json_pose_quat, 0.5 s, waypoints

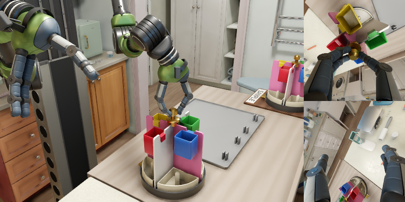R 631 -432 443, 65 -21 -73, -68 -59 -44, 126, tips 0 -75 146, 12 74 147, -12 74 147. L 609 -60 247, 12 -14 -98, 58 82 -5, 16, tips 0 17 144, 12 -16 146, -12 -16 146. Base. Camera 1049 -656 629, -60 68 -43, 76 65 -3
{"right": {"position": [0.631, -0.432, 0.443], "rotation": [0.069, -0.814, 0.447, -0.364], "gripper": 0.126, "thumb": [0.000, -0.075, 0.146], "index": [0.012, 0.074, 0.147], "middle": [-0.012, 0.074, 0.147]}, "left": {"position": [0.609, -0.060, 0.247], "rotation": [0.081, 0.300, 0.949, -0.049], "gripper": 0.016, "thumb": [0.000, 0.017, 0.144], "index": [0.012, -0.016, 0.146], "middle": [-0.012, -0.016, 0.146]}, "base": [0.000, 0.000, 0.000]}

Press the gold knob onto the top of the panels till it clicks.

{"left": {"position": [0.609, -0.060, 0.240], "rotation": [0.082, 0.300, 0.949, -0.049], "gripper": 0.001, "thumb": [0.000, -0.002, 0.136], "index": [0.012, 0.001, 0.139], "middle": [-0.012, 0.001, 0.139]}}
